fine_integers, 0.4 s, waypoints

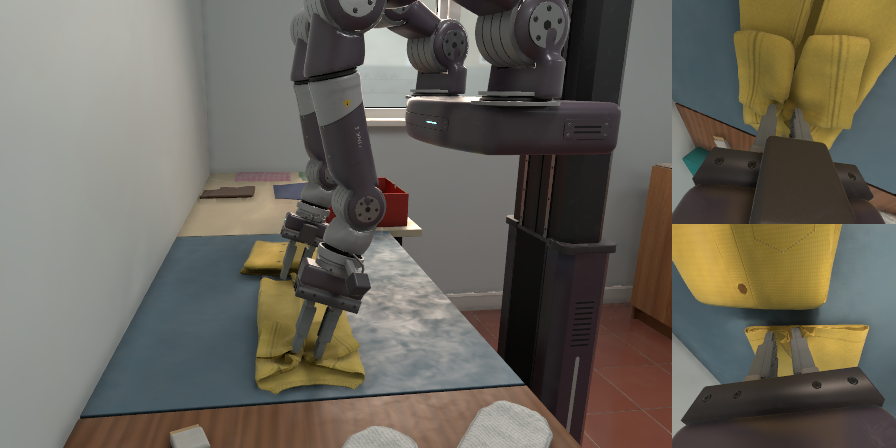R 389 -65 24, 32 12 -94, -95 2 -32, 23. L 385 256 30, 33 6 -94, -94 2 -33, 23. Base. Camera 451 970 403, -14 -96 -25, -99 14 1
38925,-6511,2392,-19938,19960,-2059,2257,38535,25601,2977,-19969,20247,-2752,2277,0,0,0

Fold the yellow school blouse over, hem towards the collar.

38038,-6741,5058,-19918,19948,-2074,2557,37417,25546,5894,-19957,20236,-2757,2677,-18,-17,-1
